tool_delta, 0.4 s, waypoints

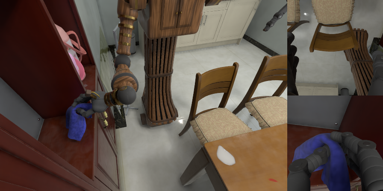R -299 474 376, -95 32 2, -9 -34 94, 6, tips 0 -11 145, 23 2 146, 0 12 148, -23 13 144. L 600 255 635, 0 100 0, -98 0 -22, 126, tips 0 76 145, 23 -74 147, 0 -74 147, -23 -74 147. Camera 1524, -2 74 68, 100 3 0

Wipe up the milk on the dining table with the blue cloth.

R505492462525493492494t500517492i500494496m500484494r500499500 L500500500500500500500
